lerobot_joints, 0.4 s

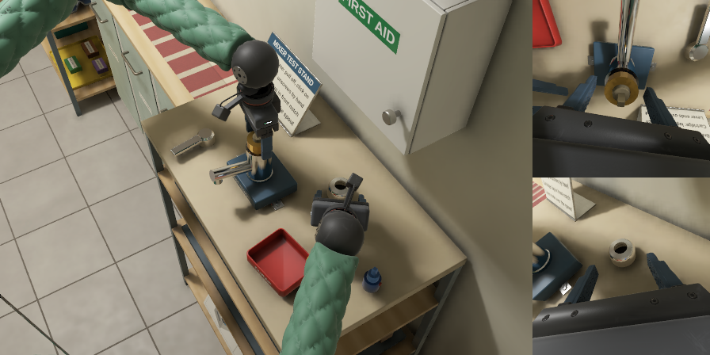R joints 76 27 -81 89 -90 38 -16, 902 119 60, 28 77 -57, 94 -34 0, 79. L joints 101 52 -97 108 97 -88 66, 754 249 144, 0 -2 -100, -18 98 -2, 76. Torso joints 606. Base. Camera 605 -571 1090, 12 60 -79, 98 -21 -1
{"right_j1.pos": 75.5, "right_j2.pos": 27.3, "right_j3.pos": -80.6, "right_j4.pos": 88.8, "right_j5.pos": -90.4, "right_j6.pos": 37.9, "right_j7.pos": -15.8, "right_grip.pos": 72, "left_j1.pos": 100.8, "left_j2.pos": 51.5, "left_j3.pos": -96.8, "left_j4.pos": 107.8, "left_j5.pos": 96.8, "left_j6.pos": -88.5, "left_j7.pos": 66.3, "left_grip.pos": 69, "t1.pos": 605.7, "forward.pos": 0.0, "left.pos": 0.0, "turn_left.pos": 0.0}

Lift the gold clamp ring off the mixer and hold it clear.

{"right_j1.pos": 75.5, "right_j2.pos": 27.3, "right_j3.pos": -80.6, "right_j4.pos": 88.9, "right_j5.pos": -90.5, "right_j6.pos": 37.9, "right_j7.pos": -15.8, "right_grip.pos": 72, "left_j1.pos": 99.2, "left_j2.pos": 51.4, "left_j3.pos": -94.7, "left_j4.pos": 107.7, "left_j5.pos": 96.2, "left_j6.pos": -90.0, "left_j7.pos": 14.0, "left_grip.pos": 69, "t1.pos": 605.9, "forward.pos": 0.0, "left.pos": 0.0, "turn_left.pos": 0.0}
